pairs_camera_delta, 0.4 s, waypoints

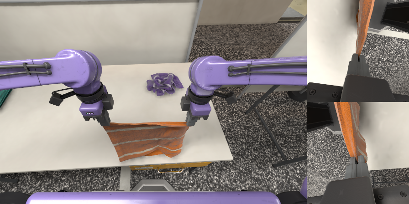R 134 69 481, 1 68 74, -4 -73 68, 5. L -163 66 452, 1 68 74, 5 74 -67, 3. Base. Head 0 54. Camera 1522, 0 -58 -81

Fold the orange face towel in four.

R: position x=-2 y=-17 z=+52 rotation rx=+1.8 ry=+0.0 rz=+0.1 grip=+2 | L: position x=-3 y=-16 z=+52 rotation rx=+1.8 ry=-0.4 rz=+0.4 grip=-3 | base forward=+0 left=+0 turn_left=+0.0 | head pan=-0.1 tilt=+0.0
